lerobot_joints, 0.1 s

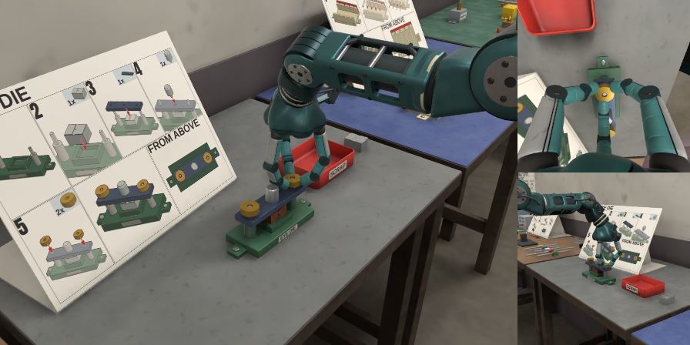R joints -17 7 82 -27 -58 -135, 469 71 75, 0 0 -100, -94 34 0, 22, tips 0 -18 149, 17 10 150, -18 11 151. Torso joints 828. Base. Camera -130 558 549, 70 -49 -52, -57 -82 0
{"j1.pos": -16.6, "j2.pos": 7.0, "j3.pos": 81.5, "j4.pos": -27.1, "j5.pos": -57.9, "j6.pos": -135.1, "grip.pos": 15, "thumb_x.pos": 0.0, "thumb_y.pos": -17.6, "thumb_z.pos": 149.5, "index_x.pos": 16.9, "index_y.pos": 9.8, "index_z.pos": 150.5, "middle_x.pos": -18.4, "middle_y.pos": 10.6, "middle_z.pos": 151.1, "t1.pos": 828.3, "forward.pos": 0.0, "left.pos": 0.0, "turn_left.pos": 0.0}

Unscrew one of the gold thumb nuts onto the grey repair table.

{"j1.pos": -12.9, "j2.pos": 4.7, "j3.pos": 84.6, "j4.pos": -11.1, "j5.pos": -50.6, "j6.pos": -162.3, "grip.pos": 14, "thumb_x.pos": 0.0, "thumb_y.pos": 8.4, "thumb_z.pos": 132.8, "index_x.pos": -21.1, "index_y.pos": -11.3, "index_z.pos": 118.5, "middle_x.pos": 20.6, "middle_y.pos": -11.4, "middle_z.pos": 118.0, "t1.pos": 828.4, "forward.pos": 0.1, "left.pos": 0.0, "turn_left.pos": 0.0}
